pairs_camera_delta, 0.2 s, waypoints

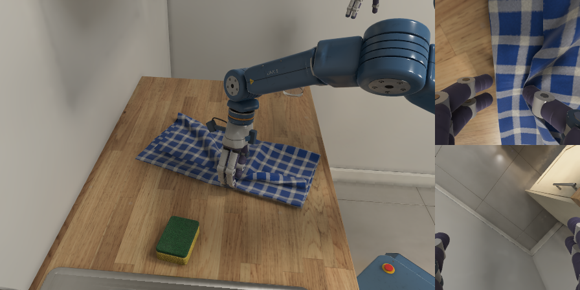R 525 -481 1365, -5 84 54, -79 30 -54, 126, tips 0 -75 146, 12 74 147, -12 74 147. L 40 77 929, -8 90 44, 48 -35 80, 33, tips 0 26 146, 12 -24 147, -12 -24 147. Camera 646, 2 -80 -60

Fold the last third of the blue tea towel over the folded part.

R: position x=+0 y=+0 z=+0 thumb thumb_x=+0 thumb_y=+0 thumb_z=+0 index index_x=+0 index_y=+0 index_z=+0 middle middle_x=+0 middle_y=+0 middle_z=+0 | L: position x=+14 y=+3 z=-7 rotation rx=-6.1 ry=-0.6 rz=+0.2 grip=+1 thumb thumb_x=+0 thumb_y=+1 thumb_z=+0 index index_x=+0 index_y=+0 index_z=+0 middle middle_x=+0 middle_y=-1 middle_z=+0
